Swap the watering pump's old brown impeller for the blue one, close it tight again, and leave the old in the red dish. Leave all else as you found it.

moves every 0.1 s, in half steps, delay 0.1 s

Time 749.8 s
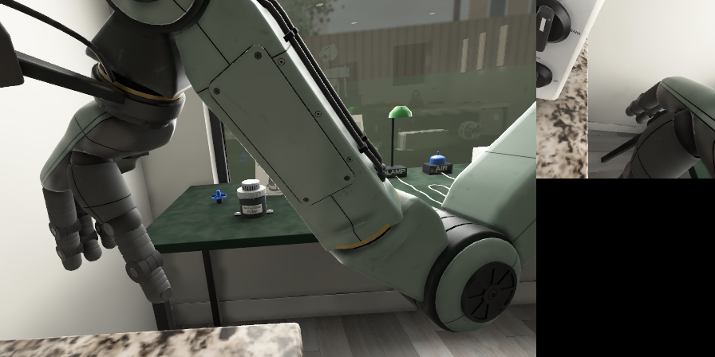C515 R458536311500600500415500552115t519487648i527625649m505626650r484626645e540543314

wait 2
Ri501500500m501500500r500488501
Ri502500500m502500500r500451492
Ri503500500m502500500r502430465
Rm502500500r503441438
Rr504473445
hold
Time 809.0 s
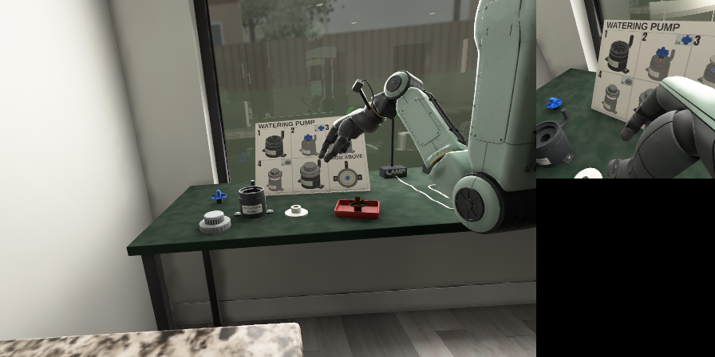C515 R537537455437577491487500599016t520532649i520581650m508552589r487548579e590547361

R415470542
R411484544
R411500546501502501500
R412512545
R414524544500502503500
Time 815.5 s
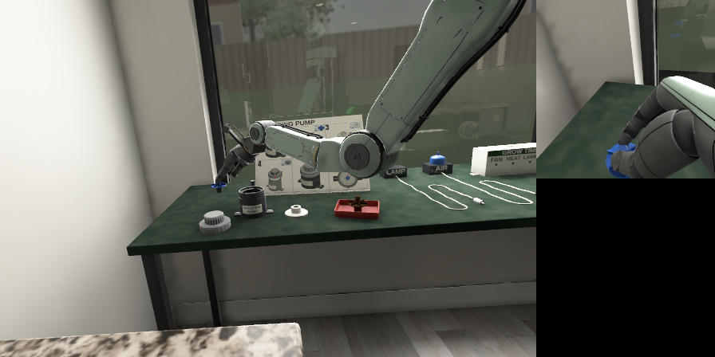C515 R450558490433574496494500600000t520543648i521571650m508553580r487549572e552530400

R551452446500516511500
R560464438500518511500m500501497r500501497
R567470434501520513500
R569474431501520513500
R569476431500520514500r500501499
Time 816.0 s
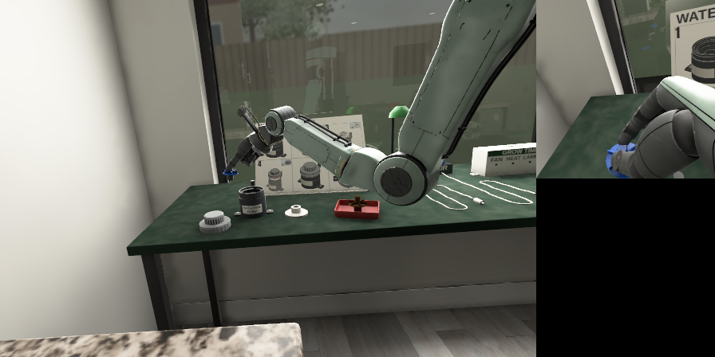C515 R465545476426567509511498599001t520543648i521571650m508554576r487550568e564540384

R569482431500520514500
R564498434500518511500
R552530448500514508500
R535554465500510508500
R516556482500506506500
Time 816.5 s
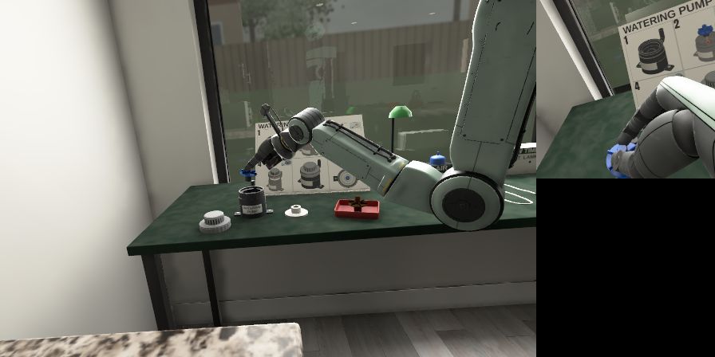C515 R483545458422557524529500596001t520543648i521571650m508554575r487551567e582546365

R503542494
R500522500
hold
hold
R500504497
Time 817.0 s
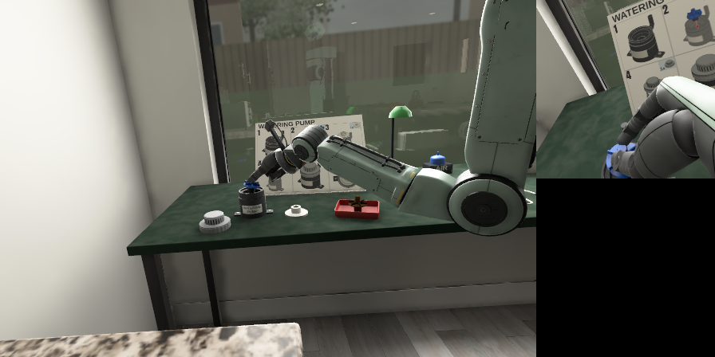C515 R484552457421556526531500595001t520543648i521571650m508554575r487551567e587546361

R501510496
R500514497
R500512497
R503508497
R504506499500500497500
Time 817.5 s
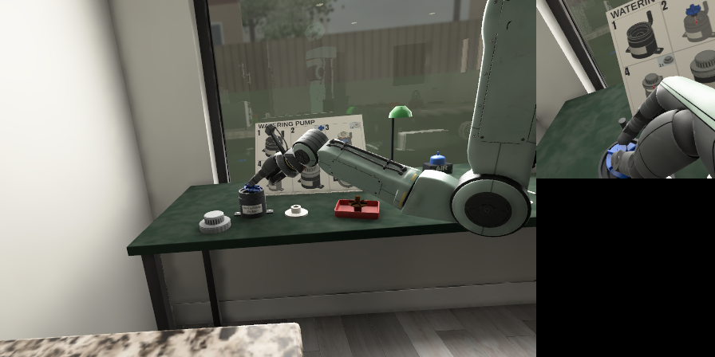C515 R484554456421556526531500595001t520543648i521571650m508554575r487551567e588547360

R499504501497500489500
R489502503493500479500
R484506504492500475500
R484508504492500477500
R490508504493500482500
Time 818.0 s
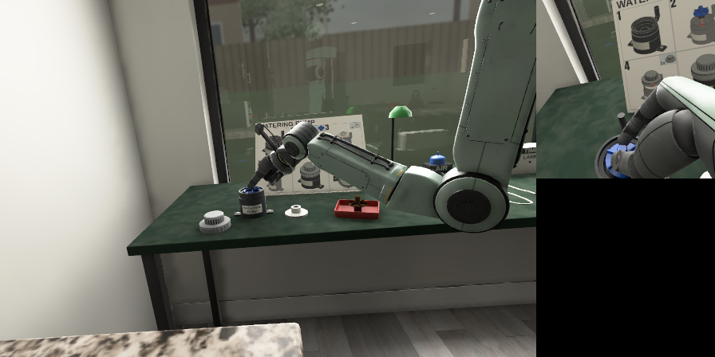C515 R483557457431568523531500595001t520543648i521571650m508554575r487551567e583546364

R494508503496500484500
R496508501
R497506500
R500506500
hold
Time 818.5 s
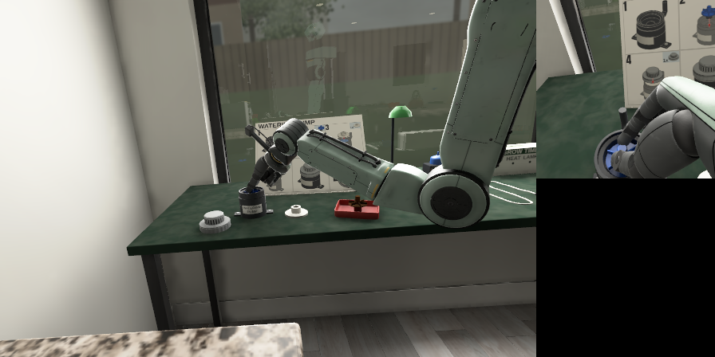C515 R482559457437575521531500595001t520543648i521571650m508554575r487551567e578545367

hold
Rt501504499i501496499
R500500500t499500500i500499500
Rt500499500i500501500
hold
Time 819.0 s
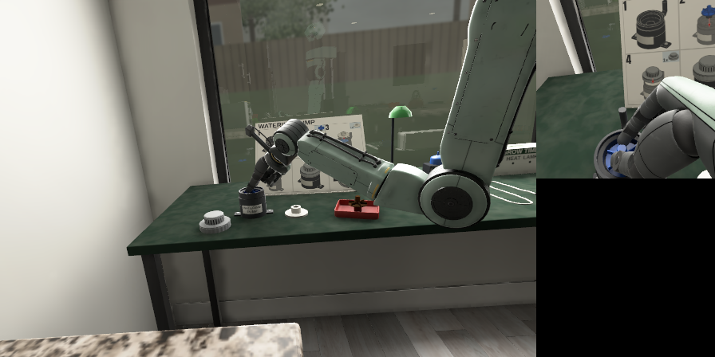C515 R482559457437575521531500595002t520542648i521571650m508554575r487551567e578545367

Rt500499500i500501500
Ri500501500
Rt500495500i499505500m500500501r500500501
Rt500491500i499509500m500500502r500498506
Rt500488500i498511500m500498509r500497508
Ri499508500m500499506r500497508
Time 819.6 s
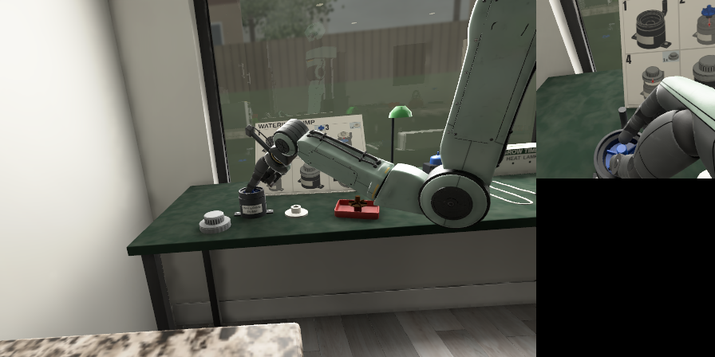C515 R482559457437575521531500595010t520536648i521577650m508554576r487551569e578545367

Rm499499509r500499506
Rt500496501m499500506r500500504
Rt499496501m500500506
Ri499501500r500500502
R500494500t499496501
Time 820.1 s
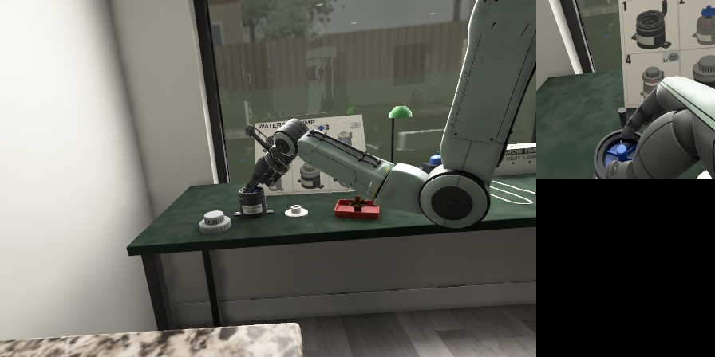C515 R482559457437575521531500595020t520529649i520584650m508552588r487548579e578545367

R499482499t499495500
R506468494500502500500
R518456490500508500500t500500499
R538464482500518500500t500502500
R558484470500528500500
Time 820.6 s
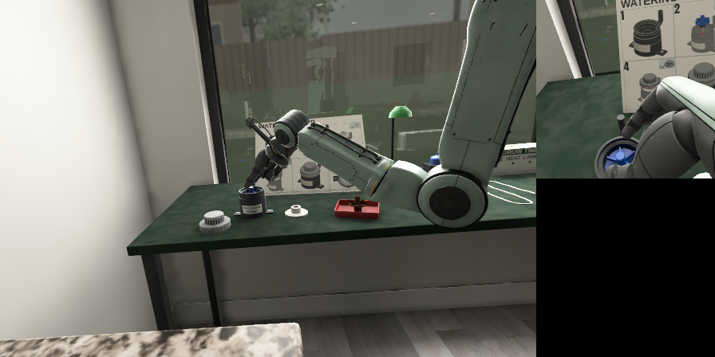C515 R484553456437575522534500594025t519525649i520585650m508552589r487548580e577545368

R569502462499532499500
R572512462499534499500
R572516462500536500500
R571518463500536500500
R571520463499534499500
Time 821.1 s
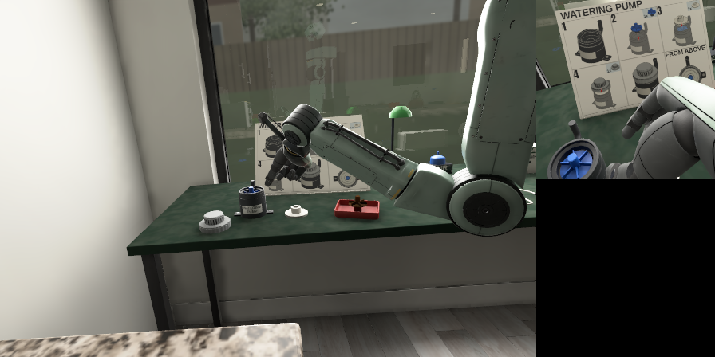C515 R502552447447575540560501580023t519527649i520585650m508552589r487548580e586546360

R571524463499534499500
R564534468499532499500
R551546475499526499500
R534542483500518497500
R516522493
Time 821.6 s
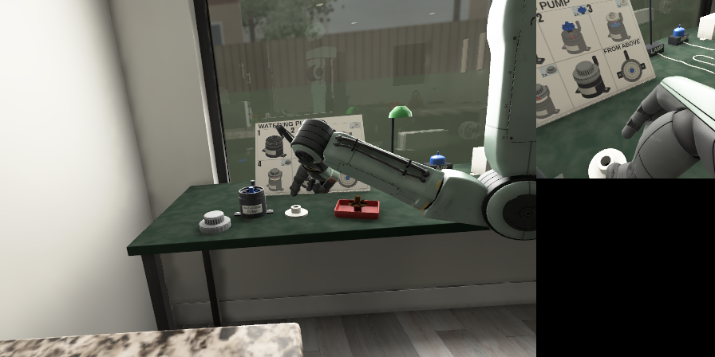C515 R520561438460575553581501559023t519527649i520585650m508552589r487548580e596546356

hold
hold
hold
R480520528
R460540554
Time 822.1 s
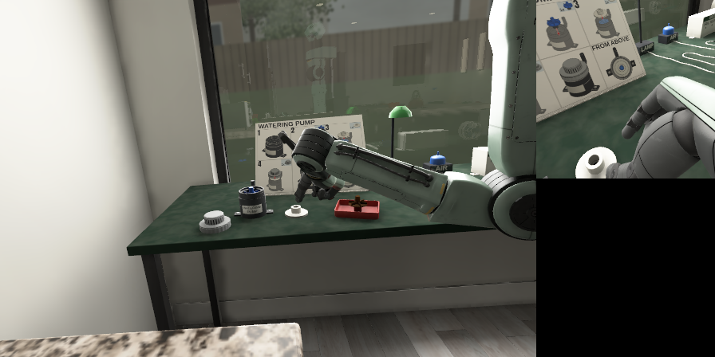C515 R522564438463575555583500556023t519527649i520585650m508552589r487548580e597546356

R463544551
R476538535
R487532518
R493524510
R497514506
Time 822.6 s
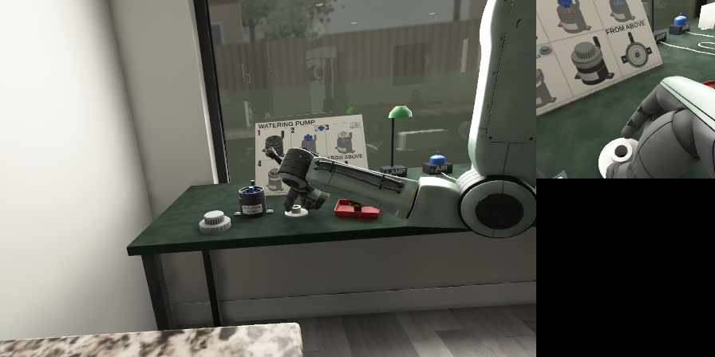C515 R515574448463575555583500556023t519527649i520585650m508552589r487548580e588547359

hold
hold
hold
Rt500502500i500498500
Rt500505500i501495500
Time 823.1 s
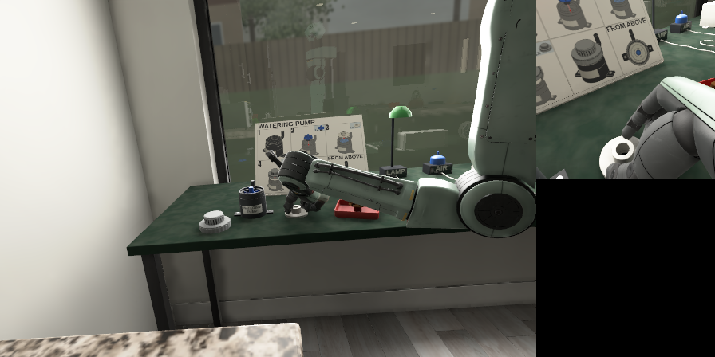C515 R514576449463575555583500556023t519527649i520585650m508552589r487548580e588547359

Rt500505500i501494500
Rt500505500i501494500
Rt500504500i500495500
Rt500504500i500495500
Rt500502499i500497499
Rt500507498i501493498m500500498r500500498
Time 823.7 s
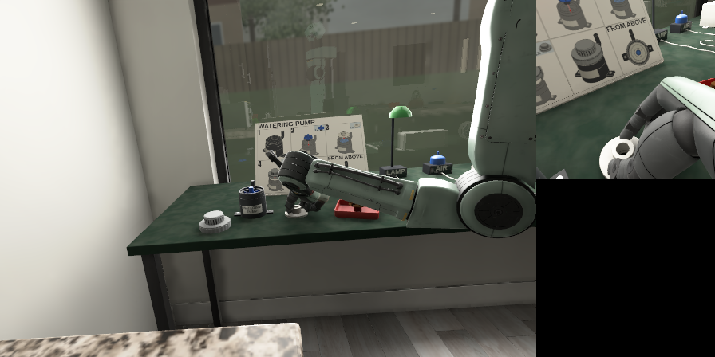C515 R514576449463575555583500556013t519533649i520578651m508552589r487548580e588547359

Rt501512497i502489497m500499496r500500496
Rt501513497i502488497
R500496500t501513497i502488497m500500496r500500496
R500482500m500500496r500500497
R500462500m500500496r500500497
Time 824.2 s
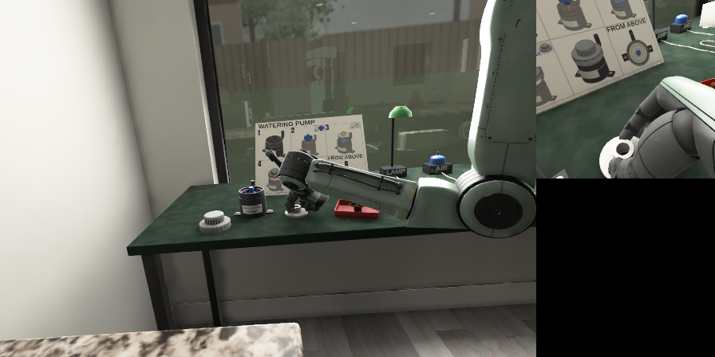C515 R514575449463575555583500556011t519534648i521577650m508552584r487548575e588547359

R497436500t502513497m500500496r500501497
R496416501500498500500
R483416506501486499500m500500496r500501497
R467428510506474497500
R449446514507468496500m500501497r500501497
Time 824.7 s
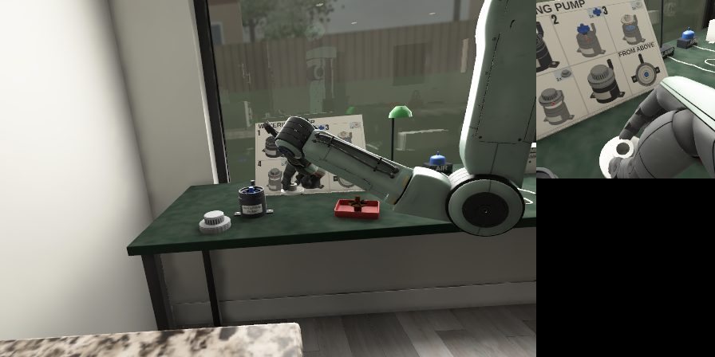C515 R512556450460575552578499562011t519534649i521577650m509552578r487549571e584546361

R435464517507466496500
R426478520507466496500
R424488520507466496500m500501499r500502499
R422496521506466497500
R426504520506466497500
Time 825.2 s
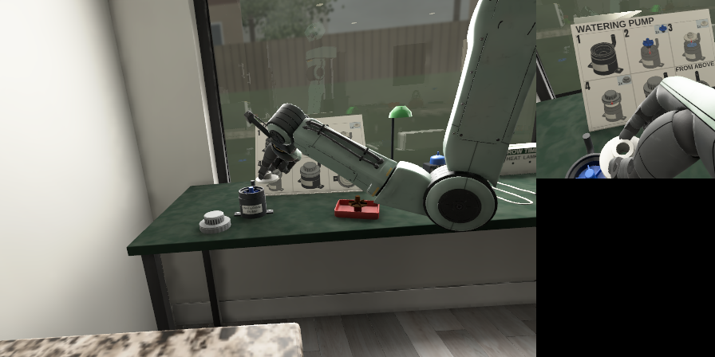C515 R492548455448575542555491583012t519534649i521577650m509554576r487551568e578546365

R445516513504476499500
R466526506503486500500
R486520503
R497508500
hold
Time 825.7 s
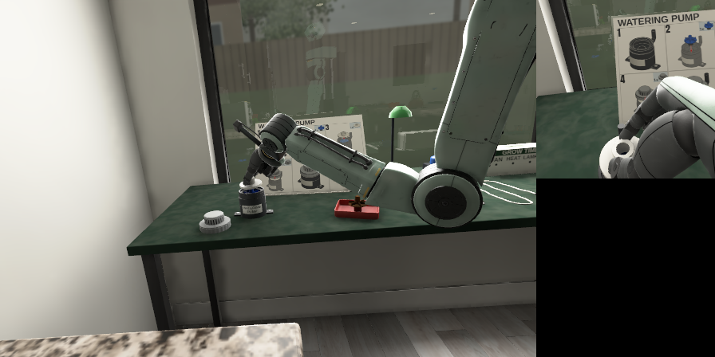C515 R481552457444575535541488591012t519534649i521577650m509554576r487552567e574545368

hold
R500508500499500499500
R499514501497500497500
R500514503
R500512500
R500508497
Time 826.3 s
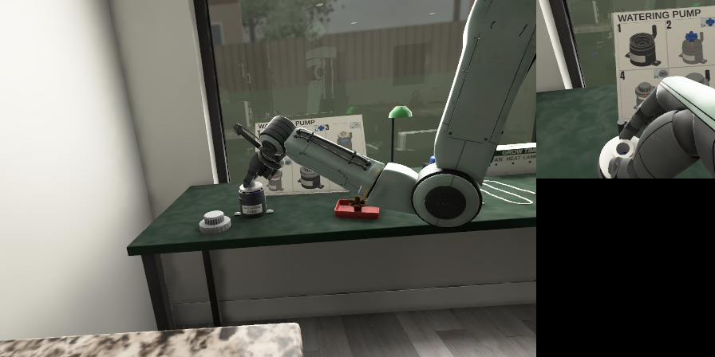C515 R481554457444576534540489591012t519534649i521577650m509554576r487552567e574545368

R499504496499500501500
R500504497494500503500
R501506501490500504500
R501508504486500506500
R501508507484500507500
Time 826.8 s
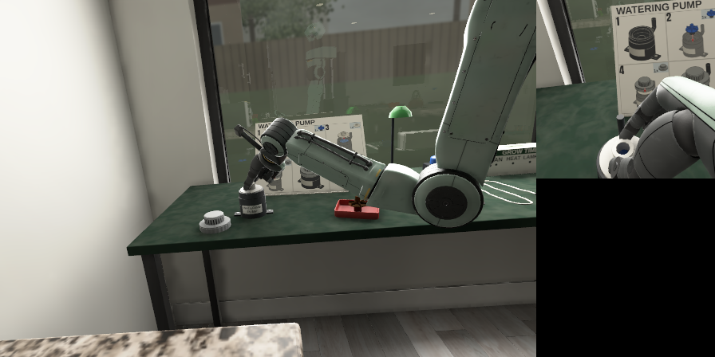C515 R481556457443576532541492591012t519535649i521577650m509554576r487552567e574545368

R503504506490500504500
hold
hold
hold
Rt501506499i501493499
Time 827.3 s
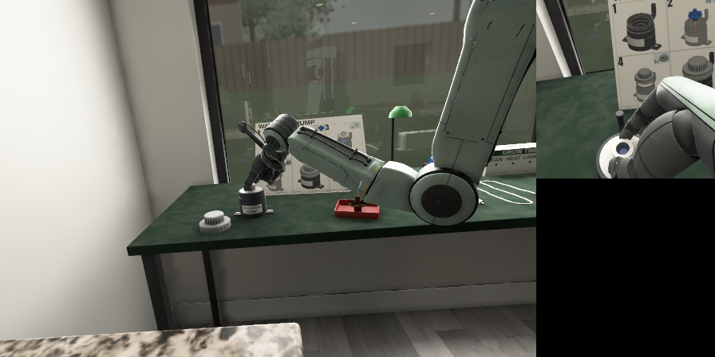C515 R481557457440576526541501591012t520534649i521577650m509554576r487552567e574545369

Rt499500500i500499500
Rt500499500i500501500
hold
Rt500499500i500501500
Ri500501500
Rt500495500i499505500m500500501r500500501
Rt500493500i499506500m500499506r500498505
Rt500492500m500498509r500499506
Rm500498509r500499506
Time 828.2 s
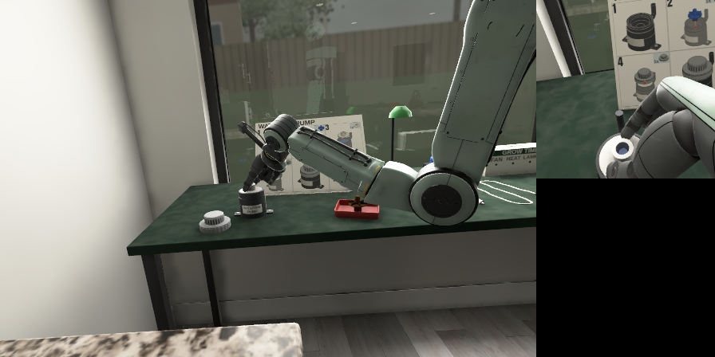C515 R481557457440576526541501591020t520529649i520583650m509553577r487551569e574545369

Rt500500499m499500507r500499506
Rt500502500i499501499m499500503r500498505
R501494499i499501499m500500503r500498504
R504482499m500501502
R510468496501496499500m500501502
